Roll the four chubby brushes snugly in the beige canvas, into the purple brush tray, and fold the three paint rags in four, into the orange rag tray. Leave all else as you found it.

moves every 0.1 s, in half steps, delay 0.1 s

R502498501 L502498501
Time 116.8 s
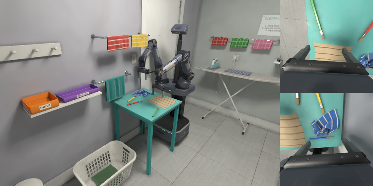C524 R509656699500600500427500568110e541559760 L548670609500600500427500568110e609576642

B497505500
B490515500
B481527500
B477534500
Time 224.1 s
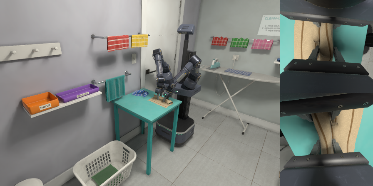C524 R559703658500600500430500429039e552581703 L575703644482597517570500571048e632583627

L518500484487500486500
L517500486486500487500
L517500486487500486500
L516500487487500486500
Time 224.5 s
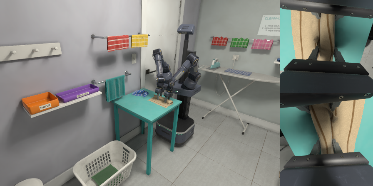C524 R559703658500600500430500429039e552581703 L579703640492599508570500571048e628581633

L516500489486500487500
L511500494
L505500498497500497500
hold
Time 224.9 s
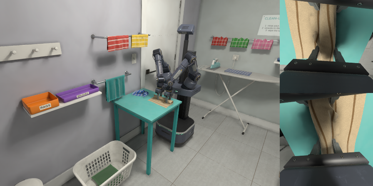C524 R559703658500600500430500429039e552581703 L581703638499600500570500571048e625579636

hold
R500500500500500500506
hold
R501498503
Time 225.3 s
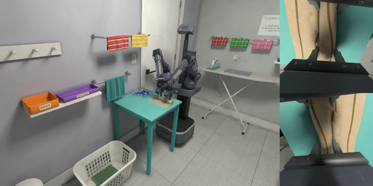C524 R559703657500600500430500429039e552581703 L581704638500600500570500571048e625580636

hold
R501498503500500500505 L501498503500500500503
hold
R501500503500500500506 L500498500500500500508
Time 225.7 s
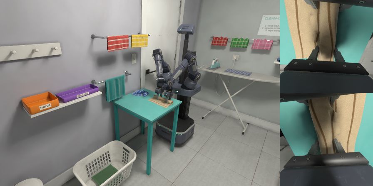C524 R559703658500600500430500429050e552581703 L581703638500600500570500571048e625579636

L500498500
R501498503
L501498503
R502498501500500500506 L501498503500500500506
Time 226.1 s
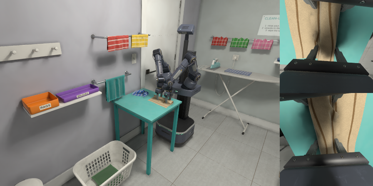C524 R559703658500600500430500429056e552581703 L581703638500600500570500571056e625580636

R502498501
R500496500500500500506 L502498501500500500506
L502496501
hold
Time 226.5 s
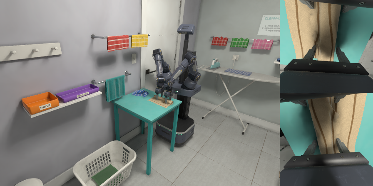C524 R559703658500600500430500429068e552580703 L581703638500600500570500571068e625579636

R501482503 L499480502
R500458500 L498458499
R498444499 L496442498
R497442497500500500490 L497442497500500500490
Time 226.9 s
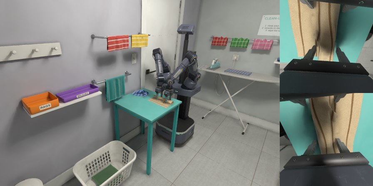C524 R559697658500600500430500429068e552577708 L581697638500600500570500571068e630576637

R490456489503500499500 L490456489501500498500
R479476478503500497480 L480476476503500497480
R472494468504500495500 L470494470506500496500
R469502467504500495485 L469500467504500495480
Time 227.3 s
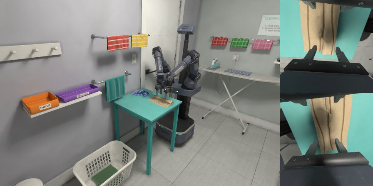C524 R556689654502600502430502429048e549577709 L578690634501600502570498571051e632576636

R471508470504500495500 L471508470504500495500
R474514474504500495491 L474516474504500495490
R479526478504500495500 L479526478504500495500
R485534485506500496500 L483532484504500495500
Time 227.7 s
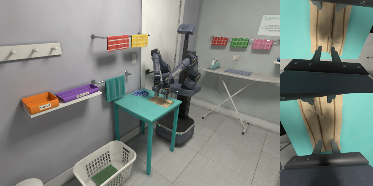C524 R550692648506600505430508429028e545584704 L571692628505600506570492571028e626583631

R492526492503500497500 L491526490503500497500
R498512499 L497512497
hold
hold
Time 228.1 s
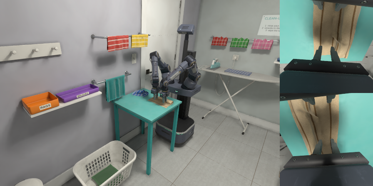C524 R548697646508599508430511429028e544587702 L570697626507599508570489571028e624586630

R503508503500500500500 L505508504500500500500
R508520508503500499500 L508520508501500498500
R510524511503500497500 L511524509503500497500
R511522509 L510522511
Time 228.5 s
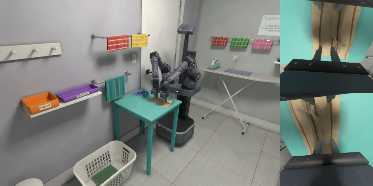C524 R549699647508599508430511429028e544588701 L570699626508599508570489571028e623587629

R509516508501500498500 L510516511
R509512510 L510512511
R507510509 L506510507
R503508503 L503508503
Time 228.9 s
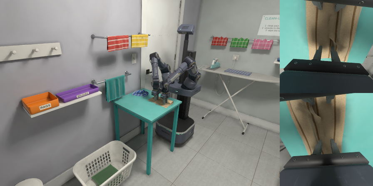C524 R551703648509599509430513429028e543590699 L572703628508599509570487571028e622588629

R502504501
R500500500500500500507 L502502501500500500507
R498500499499500502500 L498502499
R495500496497500503514 L497502497497500501514
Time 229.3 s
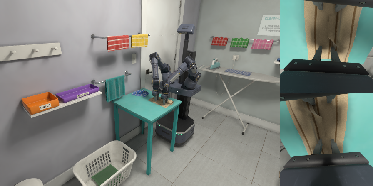C524 R551704649509599509430513429029e543590699 L573704629508599509570488571028e622589628

R493502495496500505500 L495502496497500503500
R495502496497500503506 L496502494497500503516
R495502496 L496502494
R495502496499500502500 L496502494497500501500
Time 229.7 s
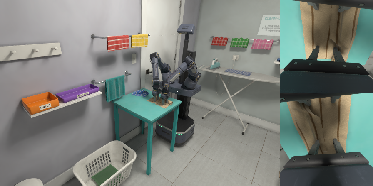C524 R550704648507600507430510429048e544590699 L572704628507600507570490571048e622589629

R496500498499500502500
R500500500
hold
hold
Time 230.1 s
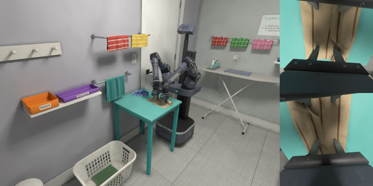C524 R549704647506600506430509429048e544590699 L571704627506600506570492571048e621588629

R498500499500500500507 L498502499499500502507
R495500496497500501514 L497502497499500502514
R495500496 L496500494
R495500496499500502500 L496500494500500500500
hold
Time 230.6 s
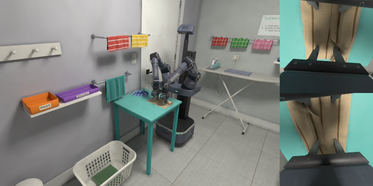C524 R549704646505600505430507429053e544590699 L570704626505600506570493571053e621589629

hold
hold
R499488497500500500496 L499490497500500500496
R493480495500500500490 L494480493500500500490
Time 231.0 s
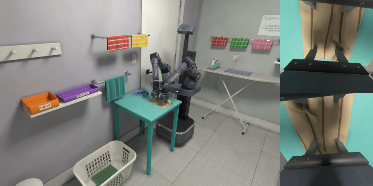C524 R548704646505600505430507429062e544590699 L570704625505600505570493571062e621589629

R482484490497500501486 L482482486497500501486
R471496492497500503478 L474496480496500505478
R467502490496500505500 L469504476496500505500
R467504490496500505489 L470504474496500505490
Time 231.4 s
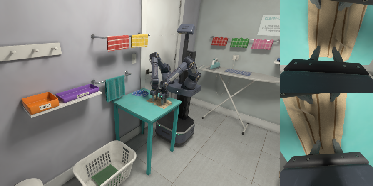C524 R544701644504600504430506429037e543590700 L566702622503600504570495571037e621589629

R465504489494500504500 L468502473494500504500
R466502492494500504500 L471502477494500504500
R478500495 L481500488
R494498498499500502500 L494500498
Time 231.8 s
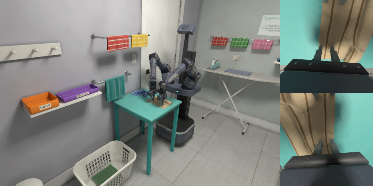C524 R537702641501600500430501429026e541591700 L560703617501600501570499571027e618592628

R502498501
hold
R501500503
R501506503 L502504501
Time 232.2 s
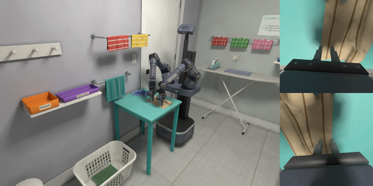C524 R536702641500600500430500429026e541592700 L559703616500600500570500571027e617593628

R503512503 L503510503
R504512502 L503512503
R502506501 L501506503
L502502501
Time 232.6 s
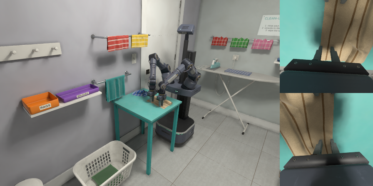C524 R536704641500600500430500429026e541593699 L559705617500600500570500571027e617594628

R501502503500500500495 L502502501500500500495
R503502503 L503502503
R505502504500500500495 L505502504500500500495
R504502506 L507502505500500500504
R504502506500500500495 L507502505500500500504
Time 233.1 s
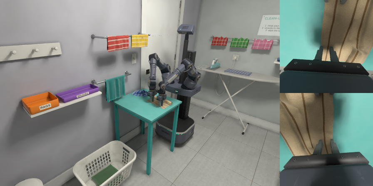C524 R537705642500600500430500429021e541592699 L559705617500600500570500571021e617593628

R506502507 L505502504500500500504
R506502507503500499495 L504502506500500500504
R507502509 L508502508501500498504
R509502510500500500495 L509502510501500498504
